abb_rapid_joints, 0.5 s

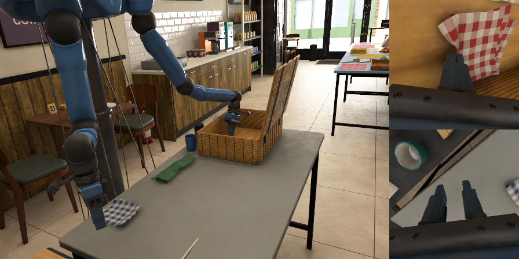R joints 42 2 106 3 -100 -101, 378 -468 937, 13 -5 -99, -85 50 -14, 29. L joints 55 22 54 16 -97 114, 359 504 828, 3 -44 -90, -19 -89 42, 2. Torso joints 797. Base. Camera 997 -924 1451, -49 80 -34, 87 50 -7
T_ROB_R: MoveAbsJ [41.9,1.5,105.8,3.1,-99.6,-100.8], vmax, fine, tool0;
T_ROB_R: g_MoveTo 28.8;
T_ROB_L: MoveAbsJ [54.7,22.4,53.9,16.1,-96.6,113.9], vmax, fine, tool0;
T_ROB_L: g_MoveTo 2.2;
Set_torso [796.9];
Set_base [0.0,0.0,0.0];

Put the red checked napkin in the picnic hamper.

T_ROB_L: MoveAbsJ [53.0,18.3,60.0,16.7,-98.1,116.1], vmax, fine, tool0;
T_ROB_L: g_MoveTo 0.2;
Set_base [0.0,0.1,0.0];
